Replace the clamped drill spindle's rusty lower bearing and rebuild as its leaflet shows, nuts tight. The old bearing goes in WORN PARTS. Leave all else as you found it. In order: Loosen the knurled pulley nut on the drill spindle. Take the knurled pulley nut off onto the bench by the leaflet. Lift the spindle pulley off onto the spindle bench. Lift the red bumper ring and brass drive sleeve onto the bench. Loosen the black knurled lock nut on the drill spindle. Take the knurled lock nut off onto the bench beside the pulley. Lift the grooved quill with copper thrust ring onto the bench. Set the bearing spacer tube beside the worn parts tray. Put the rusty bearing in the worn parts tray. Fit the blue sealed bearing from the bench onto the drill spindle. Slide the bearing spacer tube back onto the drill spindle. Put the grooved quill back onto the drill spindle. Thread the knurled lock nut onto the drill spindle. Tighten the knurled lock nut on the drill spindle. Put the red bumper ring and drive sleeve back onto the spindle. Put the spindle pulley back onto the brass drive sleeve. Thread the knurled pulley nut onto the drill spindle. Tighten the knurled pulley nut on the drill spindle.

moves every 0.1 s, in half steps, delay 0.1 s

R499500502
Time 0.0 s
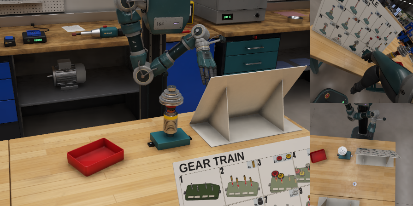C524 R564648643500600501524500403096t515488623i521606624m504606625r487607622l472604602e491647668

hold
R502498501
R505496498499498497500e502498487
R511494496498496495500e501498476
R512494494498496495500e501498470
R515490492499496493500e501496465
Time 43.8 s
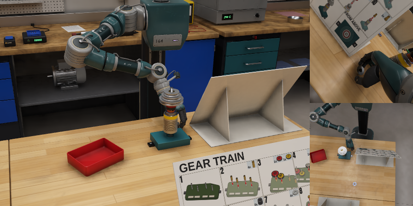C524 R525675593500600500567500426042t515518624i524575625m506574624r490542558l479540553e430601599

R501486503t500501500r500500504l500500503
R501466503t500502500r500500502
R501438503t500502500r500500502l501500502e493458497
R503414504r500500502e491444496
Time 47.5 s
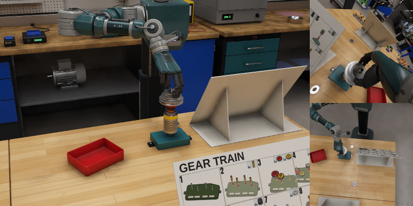C524 R519626561500600500551500414048t515514625i524577625m506577625r490540560l480539554e425574601

R501492503
R500482504t502527494r500501498l500501499
R503462504
R503442504
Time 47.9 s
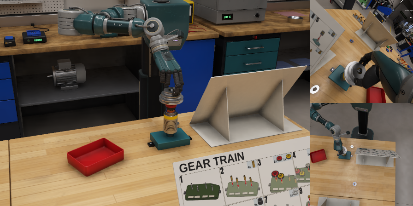C524 R519624561500600500551500414048t515514624i524577626m506577625r491540558l479540552e425574601

R498426508r499501499l500501499e498466508
R495420515
R481438535500502500500
R459476562500504500500r500502499l500501499
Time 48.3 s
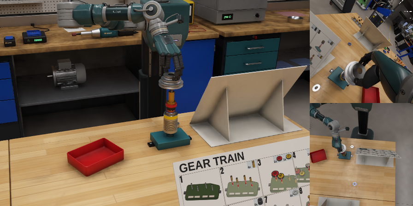C524 R518609563500600500551500414048t515514624i524578626m506577625r490541557l478541551e425567603

R449516573500504500500
R455552565500504500500
R469578550e463532526
R481592535e473536518
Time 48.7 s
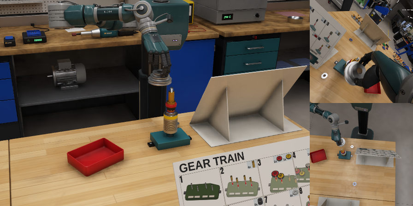C524 R508615577501600500548499412048t515514624i524578626m506577625r490543556l478542551e414570610

R487596527499502502500e481538511
R486600524
R486598524500502500500
R486598524
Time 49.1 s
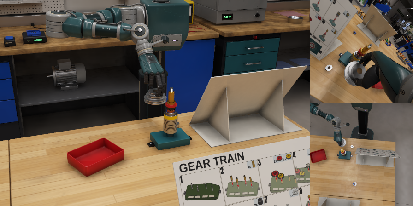C524 R504637582500600500547500412048t515514624i524578626m506577625r490543556l478542551e410578612

R488592521
R491584518e497534505
R497570512
R499554506
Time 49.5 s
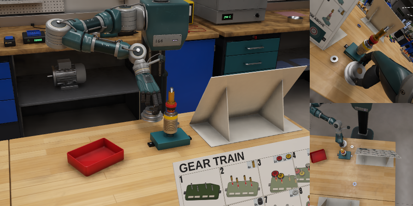C524 R501657586500600500546500411048t515514624i524578626m506577625r490543556l478542551e409588614

R501532503500502500500
R501512503
hold
hold
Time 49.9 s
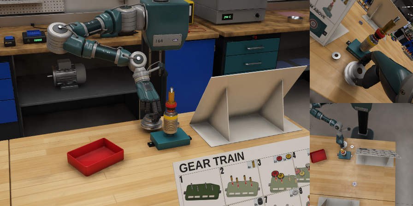C524 R501663587500600500546500411048t515514624i524578626m506577625r490543556l478542551e410592613

R501496503
R501502503
R501514503
R501520503
R502518501
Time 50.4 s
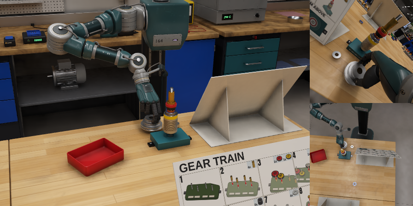C524 R501666587500600500546500411048t515514624i524578626m506577625r490543556l478542551e410593613

R504512502
R503508504
R501506503
R501502503
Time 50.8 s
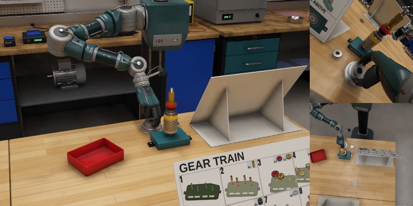C524 R501668587500600500546500411048t515514624i524578626m506577625r490543556l478542551e411595613

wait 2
R501504503t500514498i499493499m500493499
Rt500501500i500500501m500500501
Rt500499500i500501500m500501500
Rt500499500i500502500m500502500
Rt500499500i500502499m500502499
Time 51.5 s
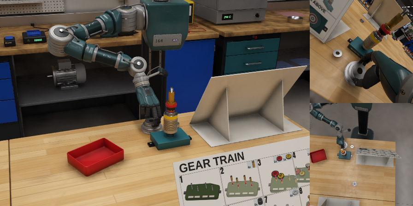C524 R501669587500600500546500411052t515512624i524579626m506579626r490543556l478542551e411595613

Rt500498500i500503500m500503500
Rt500493500i500507500m500509500r500499504l500499503
Rt500490500i500511500m500515500
Rt500492500m500515500r500498507l501498506
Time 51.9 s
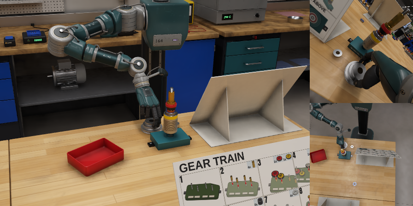C524 R501669587500600500546500411062t515508624i524585626m506584625r490542558l478541552e411595613

Rt500496500m500506500l500499503
Ri500501500m500499500r500500503
Rr500500502l500500502
R501486503r500500502
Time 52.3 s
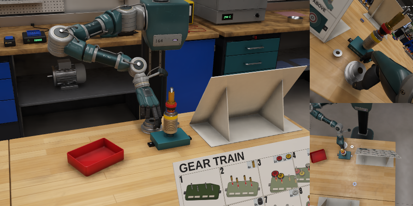C524 R501669587500600500546500411076t515502624i524591626m506593625r490541563l478540556e411595613

R501466503m500499500
R504442500t500506500i500495500m500495500r500499502l501499502e495468502
R510420494500498500500t500510500i500490500m500489500e496456500
R513406486t500504500i500499500m500499500e496454500
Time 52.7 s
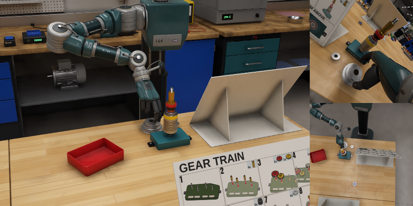C524 R502660586500600500546500411070t515504624i524589626m506590625r490540566l479539559e410591613

R516400481500496500500t500509500i499497500m500496499r500500498l500501499
R516398481t500502500i500497500m500497500r500501500l500500501
R518398482502498501500t500503500i500498500m500497500l500500501
R519398478501496503500t501509499i500495499m500494499r500500498l500500499e511454492
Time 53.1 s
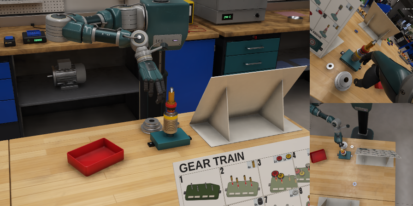C524 R505638582500600500548500412056t515512624i524583626m506583625r490540565l479539559e410582612

R524400474t500501500i500500499m500499500r500499500l500501500e514454489
R532414462500498500500t500506500i500496500m500496500r500500499l500500499e524460483
R541434447500498500500t500495500i500500501m500501500r500500502l500500501e540468473
R549466435m500501500e548480465
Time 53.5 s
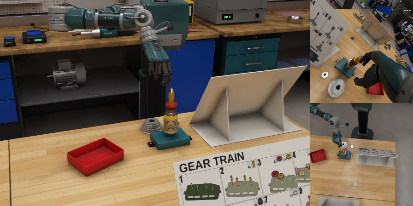C524 R510618574500600500550500413049t515517624i524581625m506580625r490540565l478539559e415572609

R549502435498498499500t500496500i500501500e551498465
R537538451
R517566479
R501578498
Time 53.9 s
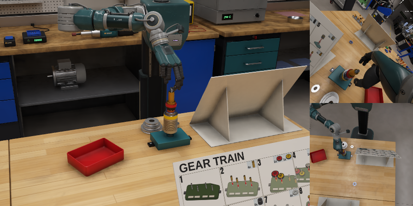C524 R519621561500600500551500414054t515513624i524581625m506582625r490540566l478539559e425570602

R498574504
R501562503
R503544504e504516497
R503526504
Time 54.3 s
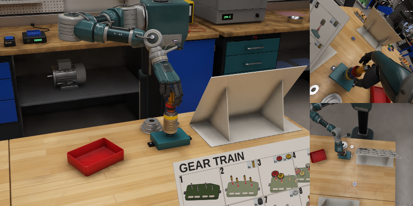C524 R519636561500600500551500414054t515513624i524581625m506582625r490540566l478539559e425578600

R501510503500500500500
R501500503
hold
Rt500506500i500494500m500495500
Rt500512500i500489500m500489500
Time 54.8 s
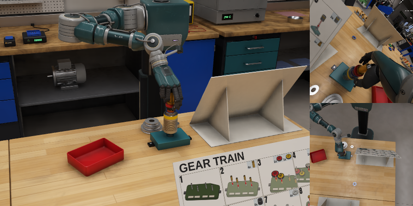C524 R519638561500600500551500414054t515513624i524581625m506582625r490540566l478539559e425579600

Rt500512500i500488500m500488500
Rt500501500i500499500m500499500
Rt500504499i500499499m500500499r500500499l501500499
Rt501511498i499496499m500498499r500500497l501500497
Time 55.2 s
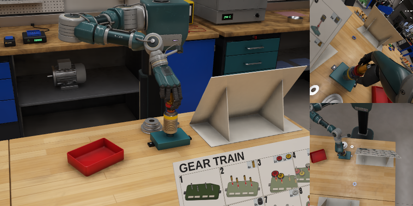C524 R519638561500600500551500414036t515521625i524572626m506572625r490540566l478539559e425579600

Rt501516496i499492498m500493498
Rm500495499r500500497
Rt501516496i499490498m500493498r500500497l501500498
Rl501501498
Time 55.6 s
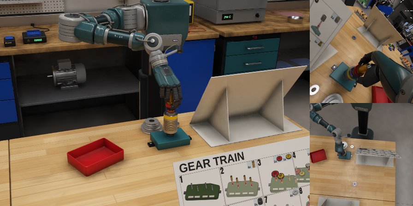C524 R519638561500600500551500414033t515523624i524572625m506571624r490540563l479539556e425579600

Rr500500497l500500498
Rm500494499r500500497l500500498
hold
R502492501r500501497l500501498
R501482503
